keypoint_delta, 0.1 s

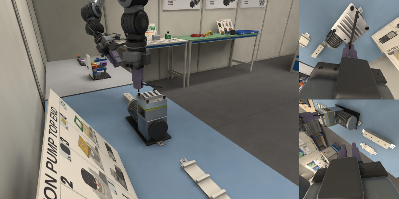R -158 207 880, 53 70 -47, -53 71 47, 20. L -47 233 640, 0 100 0, -49 0 -87, 4. Base. Camera 434, -1 42 91, 100 3 0

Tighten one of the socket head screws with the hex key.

R500500500 L499501500512500500489500497 B500500500
